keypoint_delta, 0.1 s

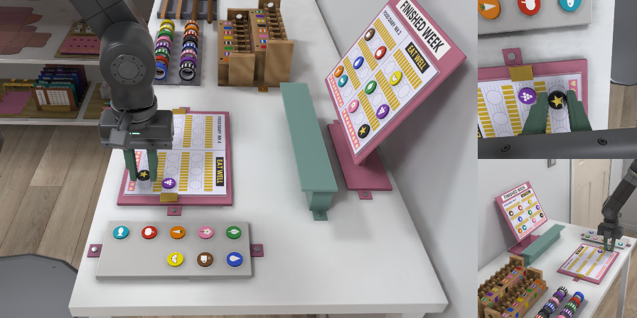R -143 524 553, 0 100 0, -100 0 -4, 23. Camera 564, 3 66 75, 100 -5 0

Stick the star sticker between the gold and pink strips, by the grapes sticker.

R501511500496499500505499500
